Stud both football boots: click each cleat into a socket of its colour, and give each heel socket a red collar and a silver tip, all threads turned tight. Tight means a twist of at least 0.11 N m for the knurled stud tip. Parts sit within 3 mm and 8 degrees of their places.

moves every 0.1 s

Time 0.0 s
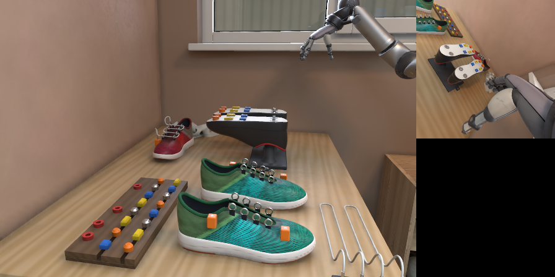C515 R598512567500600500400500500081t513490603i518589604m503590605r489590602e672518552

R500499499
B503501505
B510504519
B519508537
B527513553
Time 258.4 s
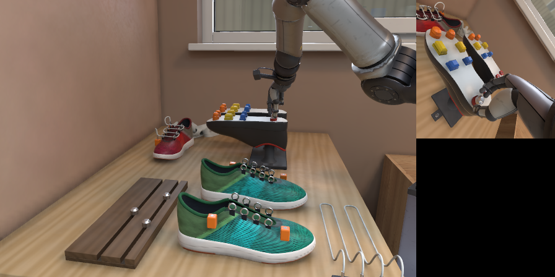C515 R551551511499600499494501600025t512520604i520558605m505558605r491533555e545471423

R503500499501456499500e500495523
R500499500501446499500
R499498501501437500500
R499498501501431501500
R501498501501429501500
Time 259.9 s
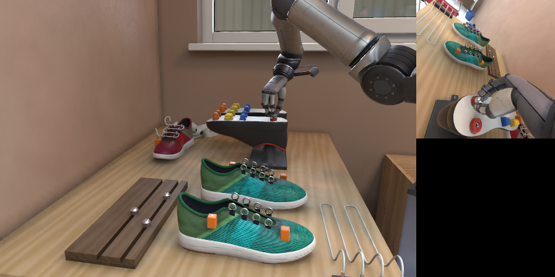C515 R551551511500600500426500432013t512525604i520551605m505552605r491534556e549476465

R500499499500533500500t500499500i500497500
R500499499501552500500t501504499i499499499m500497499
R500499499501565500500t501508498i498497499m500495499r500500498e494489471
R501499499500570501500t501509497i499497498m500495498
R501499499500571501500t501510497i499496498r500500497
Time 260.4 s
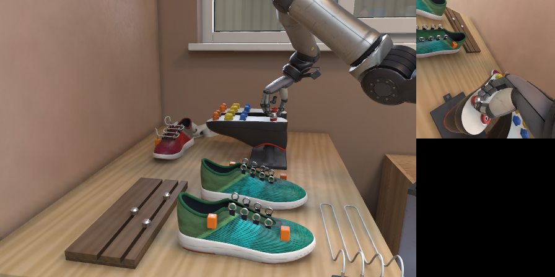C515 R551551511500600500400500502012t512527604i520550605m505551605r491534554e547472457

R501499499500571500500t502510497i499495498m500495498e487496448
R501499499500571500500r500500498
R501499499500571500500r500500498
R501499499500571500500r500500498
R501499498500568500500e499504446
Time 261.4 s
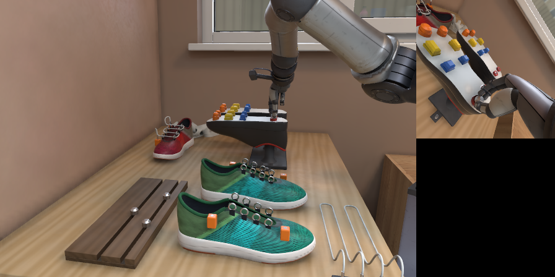C515 R551551511500600500517500599011t512527604i520551605m506552605r491535548e541479419

R501499499500554500500t500505499i499495499m499496499
R501499499500561500500t501507498m499495498r500501499e474575503
R502499499500567500500t502508498m500494498
R502499499501571500500t502509498i499494498m500494497
R502499499501565499500e489532541
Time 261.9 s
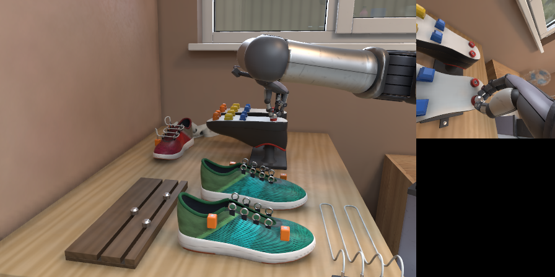C515 R551551511500600500587501550011t512527604i520550605m505551605r491536547e530506421

R502499499501545499500
hold
R501499498500508501500t502509497i499496498m500496498
Rt502506498i499497499m500497499
Rt501507498
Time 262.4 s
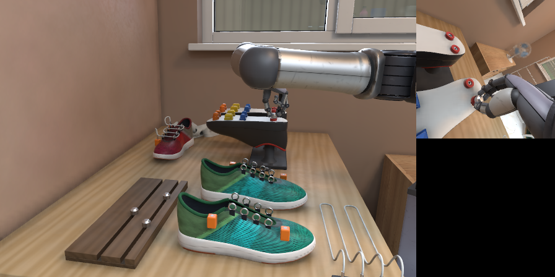C515 R551551511500600500598500522012t513526604i520551605m505551605r491536547e528511429

R501499499500500500500i499496499
R501499499500499500500t500503499i500498499m500498499
R501499499500498500500t500499500i500500499m500500499
R501499499500496500500t500498500i500502500m500502500
R501499499500493500500t500497500i500503500m500503500
R501499499500478500500t500496500i500504500m500504500
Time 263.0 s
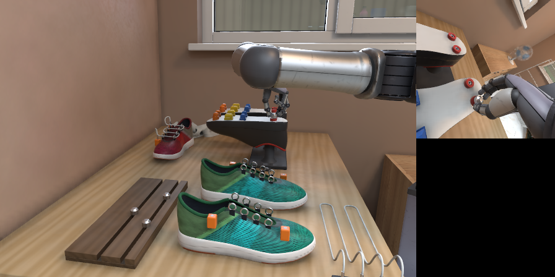C515 R551551511500600500596500527017t513523604i520553605m505553605r491536547e528511428

R500500499500458500500i500505500m500504500
R500499499500441501500m500504500r500499504e510472464
R501499498500433500500r500497505
R502498499501435500500r500498506
R502498500501441499500r500499505e526428496
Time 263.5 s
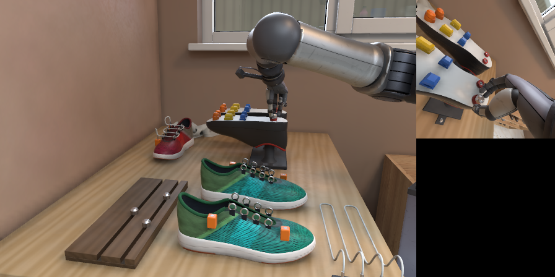C515 R550552510499600499546502589024t513521604i520557605m505558605r491534552e533497416

R502498500502447499500
R502498500502453499500r500500502e543418528
R503499499501457499500e540434532
R504500499500460499500e520468527
R502501500500458499500e500497522
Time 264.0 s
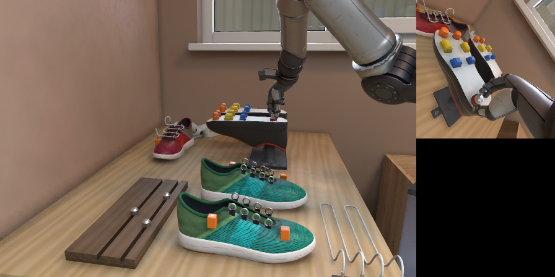C515 R551552510500600499484501599024t513521604i520557605m505558605r491534555e547469425

R499500500501448500500
R498498500502438500500
R500497501502432501500
R502498501501429501500
R502499500501429500500e511501561
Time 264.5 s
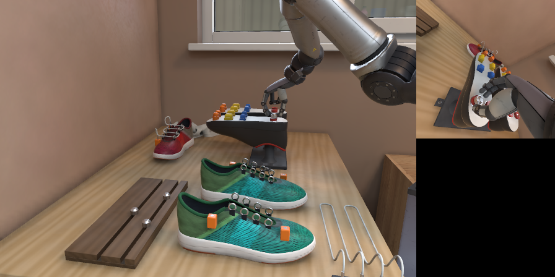C515 R551551511500600500414500550024t513521604i520557605m505558605r491534555e547469442

R501500499501429500500
R500500498501429500500e502517548
R500500498500429500500t500504500i499496500m500496500e498523541
R500499498499429500500
R500499498499436500500t500504500i500496500m500496500
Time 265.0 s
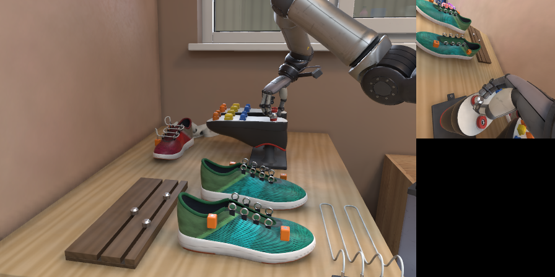C515 R551551511500600500412501453018t513524604i520554605m505555605r491534555e548474461

R501499499499458500500t500504500i500496500m500496500
R501499499500480501500i500496500m500496500
R500499498500497501500t499499500i500496500m500496500
R500499498501510500500t500502500i500499500m500500499e498501497
R500499499500531500500t500507498i499498499m500499499r500500499
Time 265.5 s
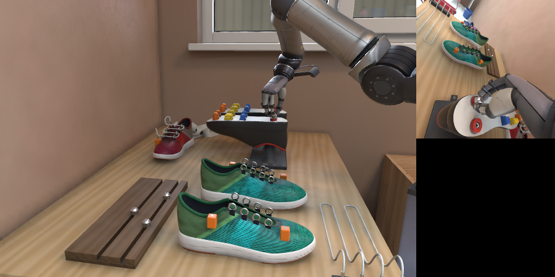C515 R551551511500600500423500436014t513525605i520551605m505552605r491534555e549476465

R501499499500550500500t501512497i499497499m500497499r500500497
R501499499500564500500m500496499e493490472
R500499499500569500500t502511497i499495498m500495498r500500498
R500499499500571500500i499494498m499494498r500500498
R500499499500571500500r500500498
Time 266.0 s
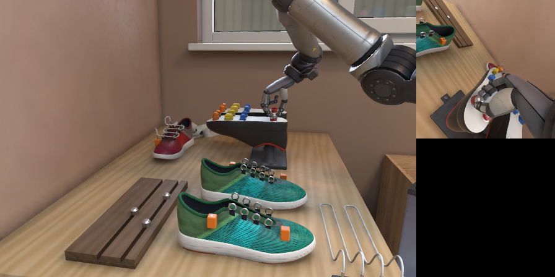C515 R551551511500600500402500520011t513527604i520551605m505551605r491534551e546472454

R500499499500571500500r500500498
R501499499500571500500
R501499499500571500500m500496498r500501498
R501500498500569500500e497505444
R501500498501561500500
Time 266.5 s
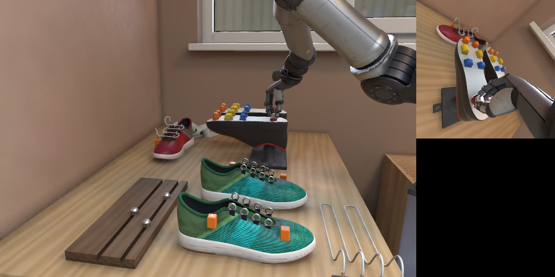C515 R551552511500600498464502593011t513528604i520551605m505551605r491535549e543473430

R501499499501551500500r500501498e502503470
R500499500502545500500
R500499500501544500500
R500499500501548500500
R501499500500553500500
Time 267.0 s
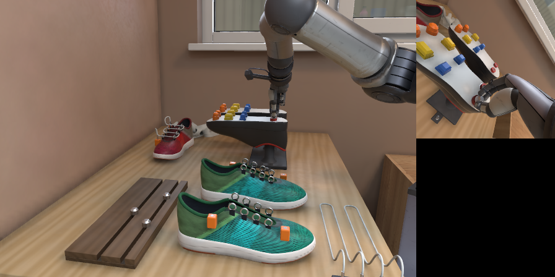C515 R551552511500600499529501596011t513528604i520551605m505552605r491535547e538484417

R501499500500560500500e473576503
R502499500500566500500
R502499500501571500500
R502499499501567499500e489532541
R502499499501548499500
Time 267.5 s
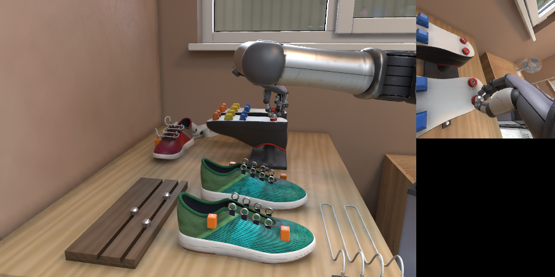C515 R551552511500600500593500536011t513528604i520551605m505551605r491535547e529509424

hold
hold
hold
hold
Rr500501500
Rt500505498i499497499m500498499
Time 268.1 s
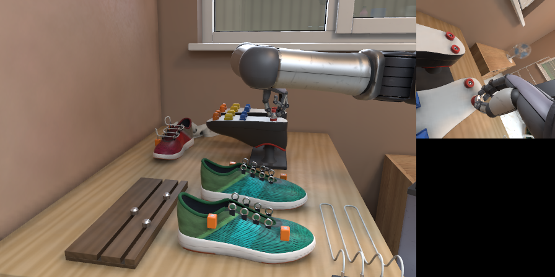C515 R551552511501600500598499522011t513527604i520551605m505551605r491536547e528511428

R502499499500498501500t500499500i500501500m500501500r500499500
R501499499500495501500t500499500i500502500m500502500r500499500
R501499499500490500500t500498500i500503500m500503500
R501499499500472500500t500497500i500504500m500504500
R501500499500453500500t500496500i500505500m500504500r500499502e506486468
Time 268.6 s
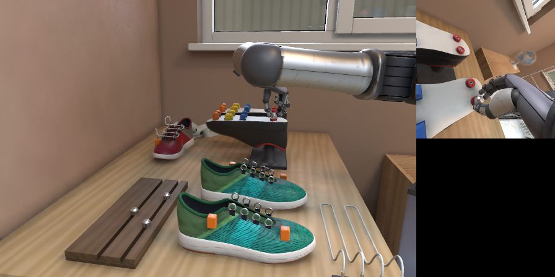C515 R551552511500600500594500533018t513524604i520554605m505554604r491535547e529510426

R500499499500438500500m500504501r500499504
R501498499500433500500t500498500r500498505
R501498499501437500500r500499505e521436485
R502498500501443500500m501501500r500500504
R502499500502449499500r500501503
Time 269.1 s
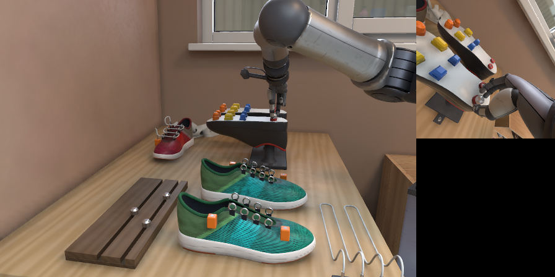C515 R550551511498600499528501596025t513521604i520558605m505558605r492533554e535490416

R502499500501454499500e544419530
R503500499501458498500r500500501e535443530
R503500499500460499500e513478524
R502500499501454499500e497500524
R499499500501444500500
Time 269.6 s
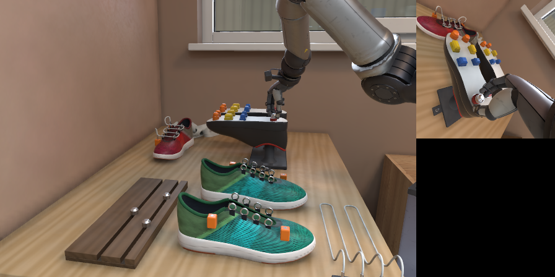C515 R551552510500600498467502595025t513521604i520558605m506558605r492534555e546470427

R499498501502435500500
R500498501502430501500
R502498501501429501500
R501499499501429501500
R501499499500429500500
